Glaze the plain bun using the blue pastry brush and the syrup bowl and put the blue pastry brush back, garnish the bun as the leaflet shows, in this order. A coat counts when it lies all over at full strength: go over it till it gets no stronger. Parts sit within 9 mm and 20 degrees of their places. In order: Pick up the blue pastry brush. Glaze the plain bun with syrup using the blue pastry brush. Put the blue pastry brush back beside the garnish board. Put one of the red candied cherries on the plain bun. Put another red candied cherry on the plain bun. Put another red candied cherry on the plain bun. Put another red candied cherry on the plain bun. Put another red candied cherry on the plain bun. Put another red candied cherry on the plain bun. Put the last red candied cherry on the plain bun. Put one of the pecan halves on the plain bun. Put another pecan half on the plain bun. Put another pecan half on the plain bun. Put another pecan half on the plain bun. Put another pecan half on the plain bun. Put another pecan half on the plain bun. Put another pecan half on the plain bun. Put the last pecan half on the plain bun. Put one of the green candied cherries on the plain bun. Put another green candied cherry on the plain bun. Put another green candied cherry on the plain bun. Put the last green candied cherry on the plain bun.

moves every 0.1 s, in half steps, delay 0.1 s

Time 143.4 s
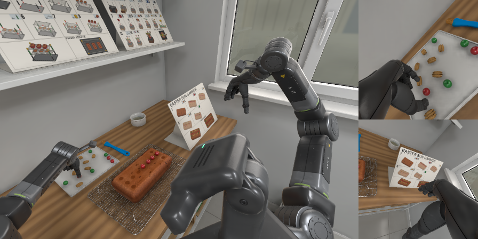C531 R552575399500600500462500593096t515488623i521606624m504606625r487607622l472604602e615583371 L377660390500600501569501428027t515482624i515424626m506457574r490459565l479461559e396609293

L501534497t500488500i500513500
L499520498t500498500i500504500
L501510497t500495499i501507499m500499499r500500499l500500499
Lt500499500i500504500m500499500r500500501l500500501
Lt500496500
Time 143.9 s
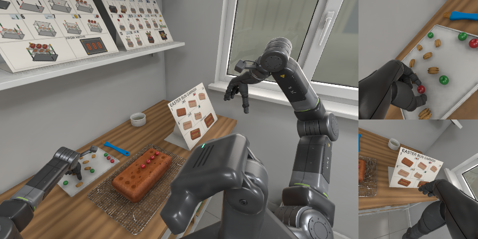C531 R552575399500600500462500593096t515488623i521606624m504606625r487607622l472604602e615583371 L377666390500600500568500427012t515472624i515435626m506457574r490459565l479461559e396612293

Lt500499500i500502499m500500501l500500501
Lt500495499i501506498m500500499r500500499l500500499
Lt501491497i502511496m500500497r500500497l501500497
Lt501490497i502511497
L502496499t501490497i502511497m500500497r500500497l501499497
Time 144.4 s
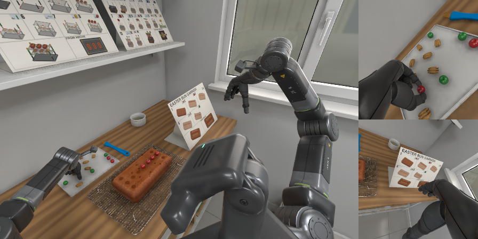C531 R552575399500600500462500593096t515488623i521606624m504606625r487607622l472604602e615583371 L377666390500600500568500427007t515469624i516439625m506456573r490459565l479461559e396612293

L502486499m500500497r500500497l501500497
L502472499m500500497
L510448498i501510497m500500497r500500497l500500498
L522430496500498500500e503470501
L552426494500496500500m500500497r500499497l500500498e504464498
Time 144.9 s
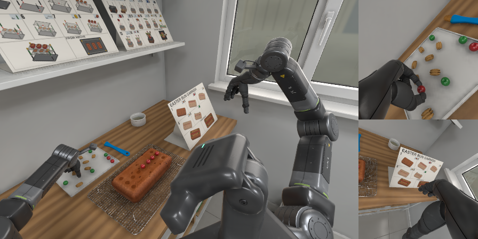C531 R552575399500600500462500593096t515488623i521606624m504606625r487607622l472604602e615583371 L378661390500600500568500427006t515469624i516440625m506456568r490460561l479461555e396611292

L579434490500492500500e505464502
L593442488500490500500m500500497r500499497l500499498
L598444488498490501500
L602450488497490499500m500499498r500499498
L604458487499490498500
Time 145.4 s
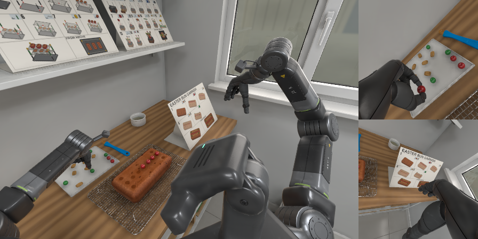C531 R553575399500600500462500593096t515488623i521606624m504606625r487607622l472604602e615583371 L397645388500600500573500432006t515469624i516440625m506456564r490459557l478460552e397602293

L609468487500490500500r500498499l500499499e520468535
L609476487500490500500
L611484488499490498500
L610490486499488498500
L610496486497488499500e542478558
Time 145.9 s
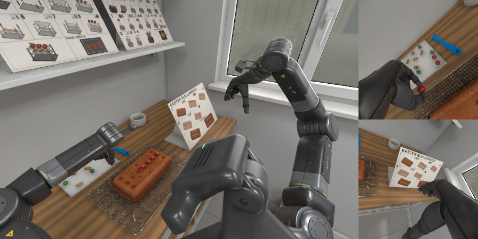C531 R553575399500600500462500593096t515488623i521606624m504606625r487607622l472604602e615583371 L425637385500600501579500439007t515469624i516440625m506455563r490457556l478458551e403595302

L608500485498490501500e546476556
L593510488500492500500
L575522490500492500500e536488540
L543524493e523486522
L517522494e510492508
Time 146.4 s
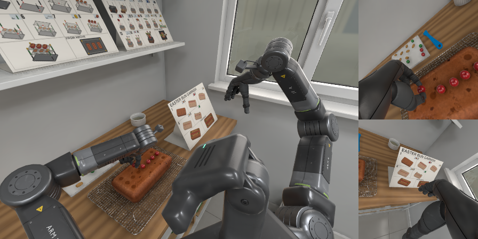C531 R553575399500600500462500593096t515488623i521606624m504606625r487607622l472604602e615583371 L451639382500600500585500447007t515469624i516440625m506455563r490457556l478458551e413591315

L503516497499500498500e501502502
Le500500500
hold
hold
hold
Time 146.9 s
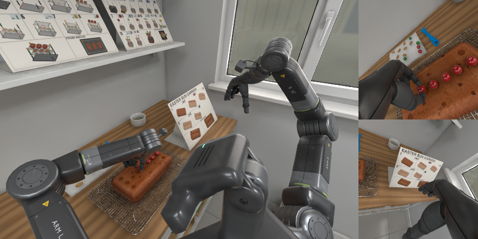C531 R553575399500600500462500593096t515488623i521606624m504606625r487607622l472604602e615583371 L453643382500600500585500447007t515469624i516440625m506455563r490457556l478458551e415589316

L498498496
hold
L496498495
L496498495
hold
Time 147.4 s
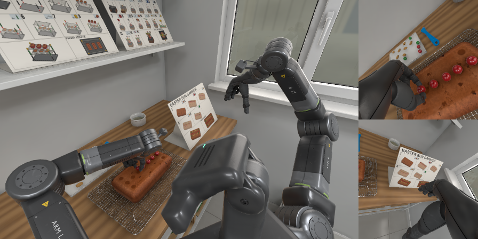C531 R553575399500600500462500593096t515488623i521606624m504606625r487607622l472604602e615583371 L453643381500600500585500447007t515469624i516440625m506455563r490457556l478458551e415589316

hold
L497508499
L498518501
L500518500
L499510498
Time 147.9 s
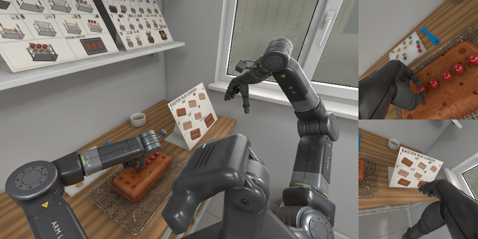C531 R553575399500600500462500593096t515488623i521606624m504606625r487607622l472604602e615583371 L453645382500600500585500447007t515469624i516440625m506455563r490457556l478458551e414591316

L499504498
hold
hold
hold
Lt501495499i501505499
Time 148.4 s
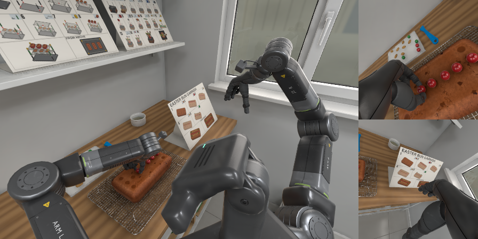C531 R553575399500600500462500593096t515488623i521606624m504606625r487607622l472604602e615583371 L453646382500600500585500447007t515469624i516440625m506455563r490457556l478458551e414591317

L498496496t500501500i500501500
Li500499500
Lt500502500i500499500
L501494497t500502500i500498500
L501490497t500502500i500497500
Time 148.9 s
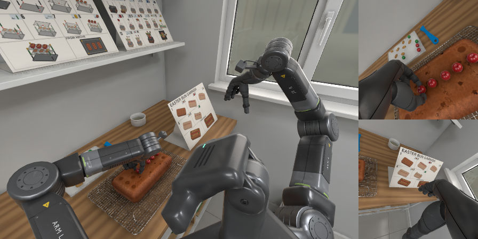C531 R553575399500600500462500593096t515488623i521606624m504606625r487607622l472604602e615583371 L453646382500600500585500447010t515471624i516438626m506455563r490457556l478458551e414591316

L499478498t500508500i500490500m500502503r500502504l500501503
L495464503t500511500i499487500m500501503
L472458520500494500500t500509500m500502508r500502507l501502506
L445460539500488500500m500501507r500500504
L424476555500482500500m500500506r500500504l500500503
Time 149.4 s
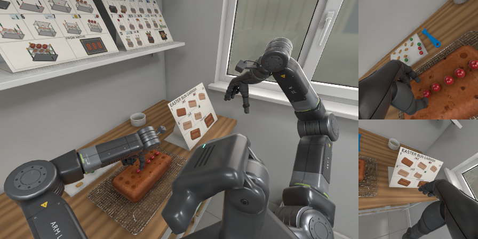C531 R553575399500600500462500593096t515488623i521606624m504606625r487607622l472604602e615583371 L451640384500600500586500449025t515481624i515425626m506456567r490459560l478460554e414589316

L415492564501480502500m500499503l500500502e511504515
L411506565501480502500m500499502r500500502e515510522
L409510566501482502500e516516526
L413522564501482502500m500500501r500501501l501500501e523522531
L415532564503480501500r500501501
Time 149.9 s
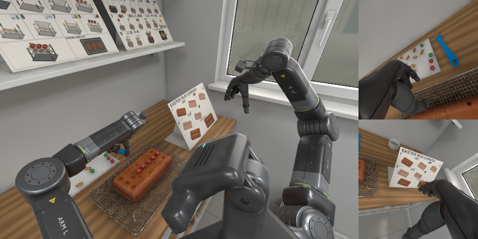C531 R553575400500600500462500593096t515488623i521606624m504606625r487607622l472604602e615583371 L429638400500600499593499464028t515483624i515424626m506456574r490459565l478461558e417591320

L417542563503480501500
L421552558501482502500r500500501
L432556553501486502500
L441556545503488501500
L459552530503490503500
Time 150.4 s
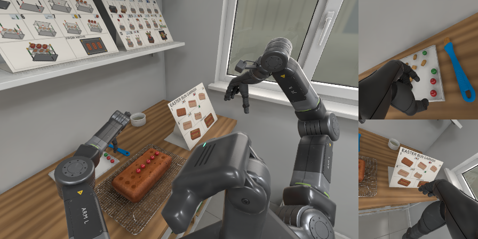C531 R553575400500600500462500593096t515488623i521606624m504606625r487607622l472604602e616583371 L408650417501600498598499479028t515483624i515424626m506456574r490460566l479461559e428602332

L478544515
L492530506
hold
hold
hold
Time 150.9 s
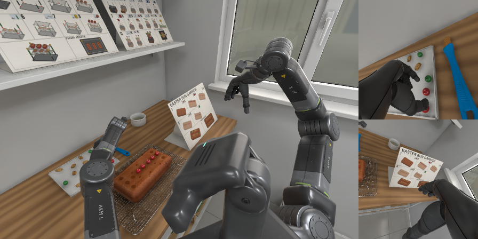C531 R553575399500600500462500593096t515488623i521606624m504606625r487607622l472604602e616583371 L402659421500600500599500484028t515483624i515424626m506456574r490459566l479461559e436610338

hold
hold
hold
hold
hold
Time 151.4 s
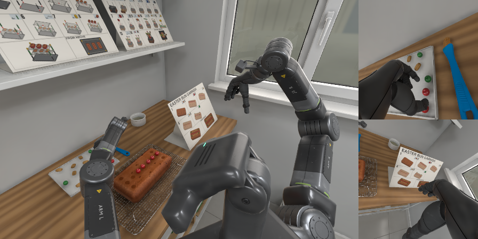C531 R553575399500600500462500593096t515488623i521606624m504606625r487607622l472604602e616583371 L402659422499600500599501484028t515483624i515424626m506456574r490459566l479461559e436610338

L500518496499484498500t500497501i500504500
L498534492501472497500t500491501i500510500e571538533
L503536492500480500500t500488500i500513500e556534525
L499522494t500488500i500509500e525520511
L500508496t500495499i500506499m500500499r500500499e511510504
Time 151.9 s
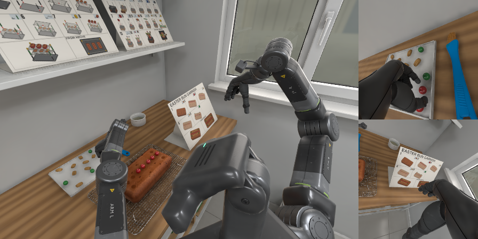C531 R553575400500600500462500593096t515488623i521606624m504606625r487607622l472604602e615583371 L402665421501600500600499496016t515475625i515432626m506456574r490459566l479461559e446615342

Li500503500m499500500r499500500
Lt499499499i500503499
Lt500494499i501506499m500500499r500500499
Lt501490498i502510497m501500497r500500497l500500497
Lt502489497i502512496
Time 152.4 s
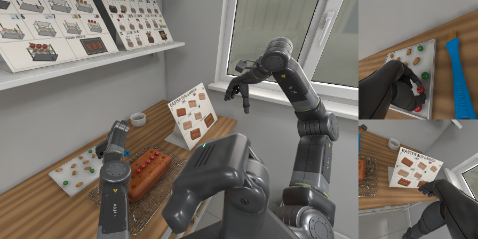C531 R553575399500600500462500593096t515488623i521606624m504606625r487607622l472604602e615583371 L402666421500600500600500497008t515470624i515437626m506456574r490460566l479461559e447616343

Lm500500497r500500497
L500498496t501490497i501512496m500500497r500500497l501499498
L500488496i501511497m500500497l501499498
L500474496m500500497r500500497l501499498
L505452491m500500497l500500498
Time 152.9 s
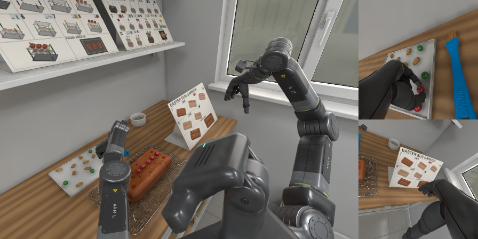C531 R553575400500600500462500593096t515488623i521606624m504606625r487607622l472604602e615583371 L402666421500600500600500497006t515468624i515439625m507456569r490460561l479460555e447616343

L510438484502502499500m500500497r500499497l500500498
L517438475501506497500
L528450465499510498500m500500497r500499498l500499498e432450457
L536458459500512500500
L544458451500514500500
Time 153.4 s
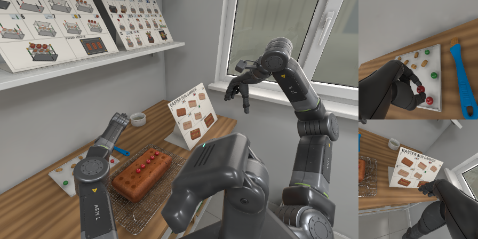C531 R553575399500600500462500593096t515488623i521606624m504606625r487607622l472604602e615583371 L406653417500600500600500493006t515468624i515439625m507456565r490459558l479459552e432605335

L555452442499518498500m500499499r500499499
L566448432499522498500
L573452424499522498500e459458449
Re502500499 L577460423499524498500e467464452
L578470422497526499500e471474456
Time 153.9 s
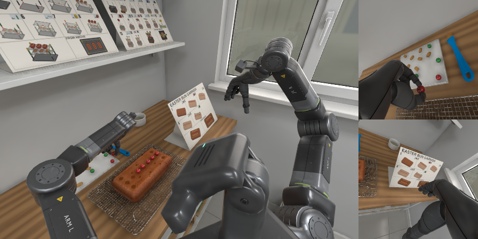C531 R553575399500600500462500593096t515488623i521606624m504606625r487607622l472604602e615583371 L421641402500600501597500476006t515468624i515439625m507455563r490458556l478459551e417594321

L578484420497526499500e477482464
L579490419497526499500
L578498422499524498500
L567512431499520498500
L551522448497516499500
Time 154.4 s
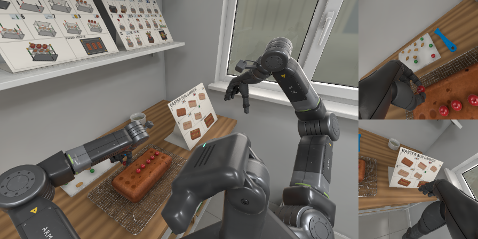C531 R553575399500600500462500593096t515488623i521606624m504606625r487607622l472604602e616583371 L442637381499600501589501455006t515468624i515439625m507455563r490458556l478459551e411589311

L529526471497510497500
L512524488t503490498r499499499
L503514497
hold
Lt501491497i501509497
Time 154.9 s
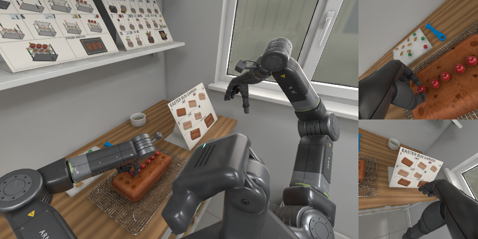C531 R553575400500600500462500593096t515488623i521606624m504606625r487607622l472604602e615583371 L449643374500600500585499448006t516468624i515439625m507455563r490457556l478459551e409591310

Lt500493498i501508498
Lt500494498i501506498
L497504499t500492498i501507498e503498501
L497514499501500502500
L497516499t501491497i501509497
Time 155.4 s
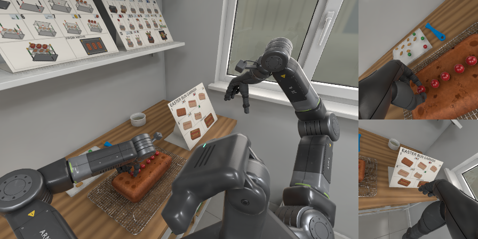C531 R553575399500600500462500593096t515488623i521606624m504606625r487607622l472604602e615583371 L449643374501600499585499448007t516469624i515439625m507455563r490457556l478458551e409591310

L497514499t502490497
Lt502489497i502511497
hold
L501498497t501489497
hold
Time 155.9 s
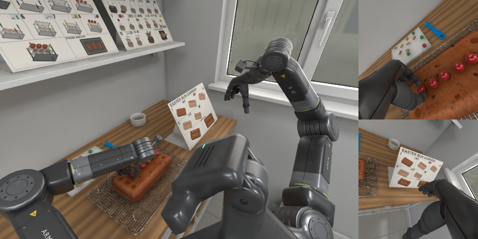C531 R553575399500600500462500593096t515488623i521606624m504606625r487607622l472604602e615583371 L448646375500600500585500448006t516468624i516439625m507455563r490457556l478458551e409592311

Lt501491498i501510497
Lt501494498i501506498
L499496498t500498500i500501500
Lt500501500i500499500
Lt500501500i500499500
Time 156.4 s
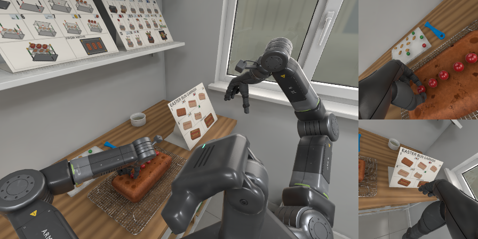C531 R553575399500600500462500593096t515488623i521606624m504606625r487607622l472604602e615583371 L449646375500600500585500448007t516469624i516439625m507455563r490457556l478458551e409592311

Lt500502500i500498500
L499494498t500502500i500498500
L499488498t500507500i500493500m500500502r500501502l500501502
L499474498t500512500i500488500m500503504r501503503l500501504
L492462506t500510500m500502507r500502506l500501503
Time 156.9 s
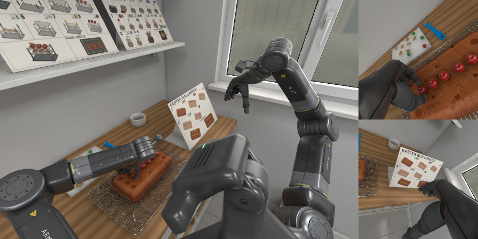C531 R553575399500600500462500593096t515488623i521606624m504606625r487607622l472604602e615583371 L448645375500600500585500448013t516473624i516435626m507455563r490458556l478459552e409592311

L471458527i499493500m500501507r500501504l501501505
L447464551m499499506e499490494
L429478570502500499500m499499504r500500502l501501504e501500502
L422492578m500499503r500500502l500500502e505506511
L418500580r500500502
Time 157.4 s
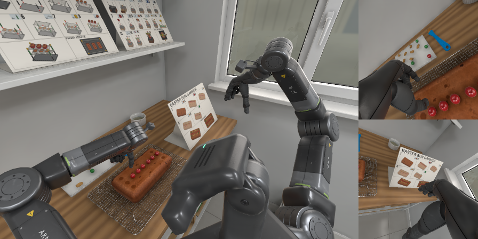C531 R553575399500600500462500593096t515488623i521606624m504606625r487607622l472604602e615583371 L439637385500600500585500448028t515483624i515423626m506457573r490460562l479461558e410589310

L419500582m500500501r500500502l500500501
L419500582503502501500r500500502
L422508580r500500502
L428532573
L440558561e525536539
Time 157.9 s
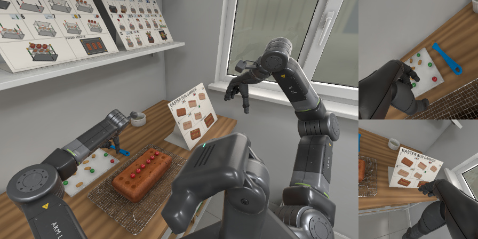C531 R553575399500600500462500593096t515488623i521606624m504606625r487607622l472604602e616583371 L418637406501600500585499447028t515483624i515423626m506456574r490460565l478461560e414594317

L464584536e513542527
L483592516e502544514
L495576503
L499546498
L501522497
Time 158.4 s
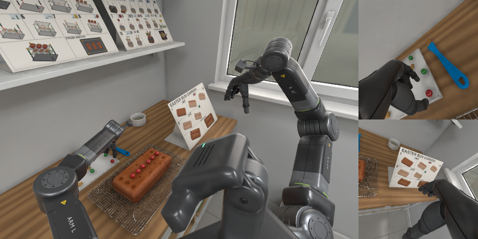C531 R553575399500600500462500593096t515488623i521606624m504606625r487607622l472604602e615583371 L409656416500600500585500447028t515483624i515423626m506456574r490460566l478461560e417604323

hold
hold
hold
L500516496t499499500i500502500
L499534494498500501500t499493500i500508500
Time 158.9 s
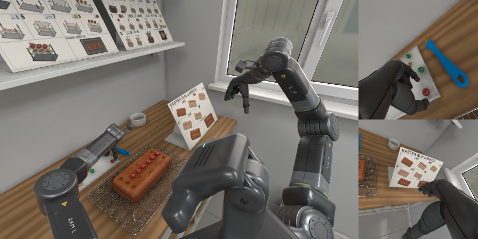C531 R553575399500600500462500593096t515488623i521606624m504606625r487607622l472604602e615583371 L409660416500600501585500447028t515483624i515423626m506456574r490460566l478461560e416606323

L499534494t499488500i500513500
L499522498t500488500i500513500
L499510498t500491500i500507500
Lt501496500i501504500
Lt501500499i501503499
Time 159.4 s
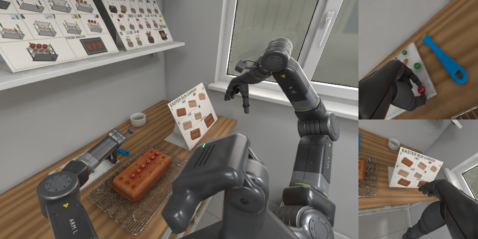C531 R553575399500600500462500593096t515488623i521606624m504606625r487607622l472604602e615583371 L409666415500600500585500447010t514471625i515437626m506457574r490460566l478461560e416609324

Lt501495498i501507498m500500499r500500499l501500499
Lt501490498i501512497m500500497r500500497l501500497
Lt502487497i502512497
Lm500500497r500500497l501500497
L498500496t502488497m500500497r500500497l501500498
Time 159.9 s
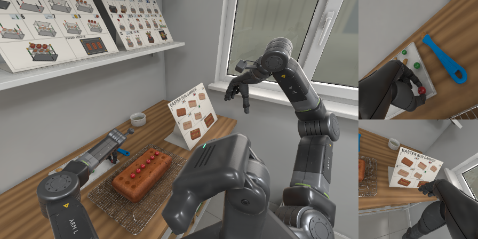C531 R553575399500600500462500593096t515488623i521606624m504606625r487607622l472604602e615583371 L409666415500600500585500447007t514471624i516442625m506456572r490460564l479461557e416609324

L498490496t501490498i500507498m500500497l500500498
L497474499t501492498i500505498m500500497r500500497l500500498
L497442499t501494499i500504499m500500497l500500498
L502414495t501496499i500504499r500499498l500499498e504456494
L508398488t501497499i500503499m500500499r500498500l500499500e504450494
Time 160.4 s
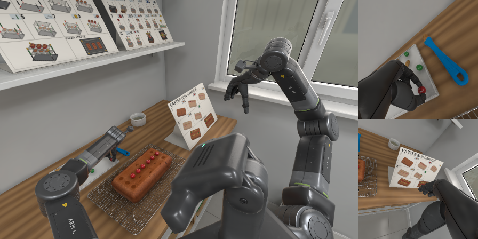C531 R552575400500600500462500593096t515488623i521606624m504606625r487607622l472604602e615583371 L409661415500600500585500447007t515470624i516441626m506456567r490460560l479461554e416607323

L516394477t500498500m500500501r500499501e500450485
L533414452i500502499m500500503r500500502l500500502e485452467
L551438428r500500502l500501502
L563470412t500496499i500503499
L567490407t500497499m500500501
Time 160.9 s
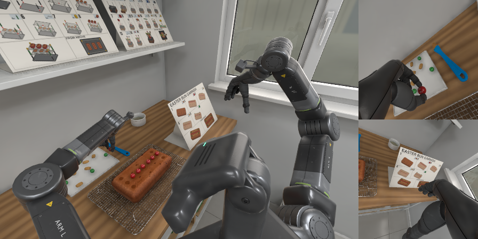C531 R553575399500600500462500593096t515488623i521606624m504606625r487607622l472604602e616583371 L416638406499600500585501447008t515471625i516440626m506456569r490459561l478460555e413594316

L571500406i500503499m500500501r500500501l501500501e474488457
L570500404t500496499i500504499e481486465
L570500404t500492498i501507498m500500499r499500500l500499500e486486469
L568500405t501490497i502509497m500500497r499500497l500499498e488490475
L563508416e495490485
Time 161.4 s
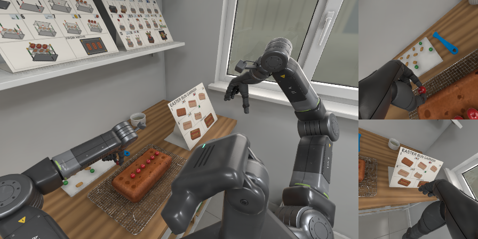C531 R553575399500600500462500593096t515488623i521606624m504606625r487607622l472604602e615583371 L434637382499600501585501447008t515471624i516440625m506456570r490459562l479460556e406590305

L551522430t501491498m500500497l501499498
L531528457t501490498i501510497m500500497r500499497l500499498
L512528483t501489498i501511497m500500497l500499498
L502518495t501489497l500500498
L501506497t501491498i501510497m500499498r500499498l500500498
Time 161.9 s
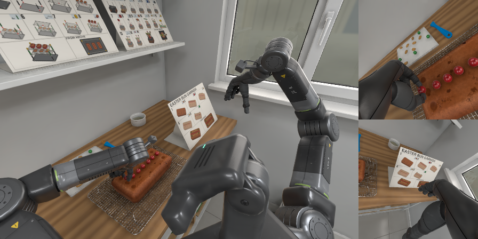C531 R553575399500600500462500593096t515488623i521606624m504606625r487607622l472604602e615583371 L444642368499600500585501447006t515470624i516441625m507456565r490458558l478459553e405590303

Lt501494498i501507497
Lt501495499i501505498m500499500r500499500l501500500
Lt501496499i501504499m500500502r500500502l501500502
L497504499t500495499m500501504r500501503l501501503
L496514500t500493498i501507498m500501503
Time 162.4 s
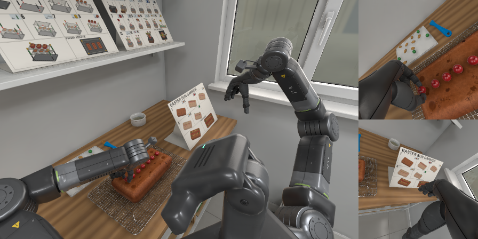C531 R553575399500600500462500593096t515488623i521606624m504606625r487607622l472604602e615583371 L444643367500600500585500447008t515470624i516440625m507455564r490457557l478459552e405591304

L493518499t500494499i500506498m500500501
L497516499502500499500t500496499i500505499
L499508498m500500501
Li501504499r500500501l500500501
Lt501497499i501503499m500500502r500500502
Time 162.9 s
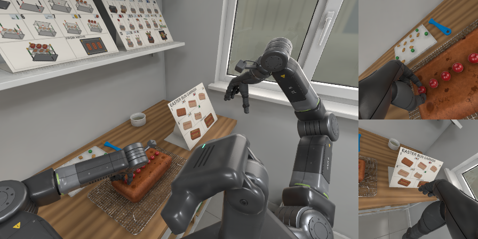C531 R553575399500600500462500593096t515488623i521606624m504606625r487607622l472604602e615583371 L444646368500600500585500447008t514471624i516440626m507456566r490458559l479460554e404593304

Lt500498500m500500502l501500502
Li500502499m500500503r500501502l501501502
Lm500500501
Lt500499500i500501500m500500499r500500499l500500499
Lt500500499i500499500
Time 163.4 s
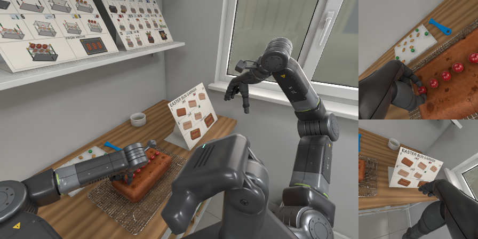C531 R553575399500600500462500593096t515488623i521606624m504606625r487607622l472604602e615583371 L444646368500600500585500447008t514471625i516440625m507456570r490459562l479461556e404593304

Lt500501499i500499500
L499496498t500502500i500498500
L499494498t500503500i500497500
L501490497t501506500i500493500m500500501r500500501l500500501
L501476497t501510500i500488500m500500502r500500502l500500502
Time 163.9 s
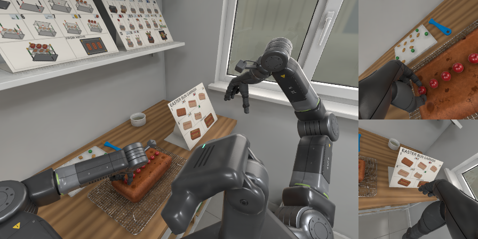C531 R553575399500600500462500593096t515488623i521606624m504606625r487607622l472604602e615583371 L443646368500600500585500447012t514473624i516438626m507456568r490459561l478460555e404593304

L496460495t500509500i499488500r500501503
L474444488500496500500t500505500m499500504r500501503l500500502
L449438475500490500500m499500504r500501503l500500502e484478452
L419452463500486500500r500500502e473490431
L402472455500482500500r500500502
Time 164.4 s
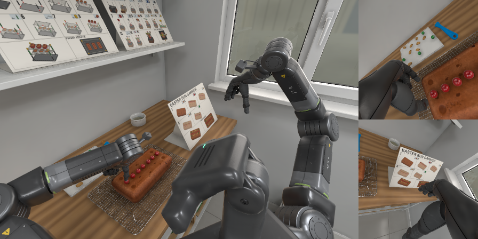C531 R553575400500600500462500593096t515488623i521606624m504606625r487607622l472604602e615583371 L438635366500600500587500450028t515483624i515424626m506456573r490460564l478460558e403589298

L393484450500482500500r500500501l501500501
L394488452500482500500
L394486452500482500500l501501501
L394484452500480500500e484518428
L393484450500480500500
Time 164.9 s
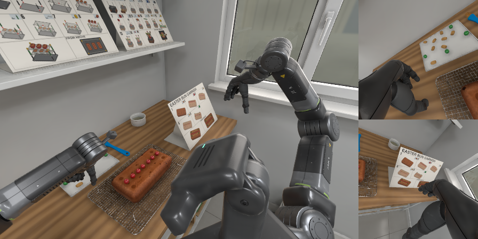C531 R552575399500600500462500593096t515488623i521606624m504606625r487607622l472604602e615583371 L411631354501600500593499464028t515483624i515423626m506456574r490460566l479460559e395594277

L396484451499482503500
L394486452499482503500
L397486453501482502500
L396486451500482500500
L396484451500482500500e501510464
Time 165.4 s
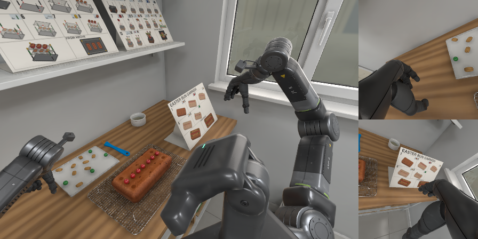C531 R552575399500600500462500593096t515488623i521606624m504606625r487607622l472604602e615583371 L383627341501600500598499481028t515483624i515423626m506456574r490460566l479461560e392600262

L397484453499480503500
L397484453499480503500
L398484455501482502500
L406486458501484502500
L427488466501486502500
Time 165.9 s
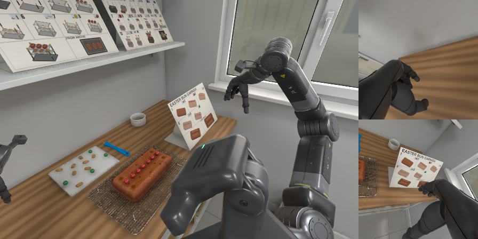C531 R552575399500600500462500593096t515488623i521606624m504606625r487607622l472604602e615583371 L355624329501600500600499498028t515483624i515423626m506456574r490460566l479461560e392603255

L453490480501492502500
L479492492499496503500
hold
hold
L504498498
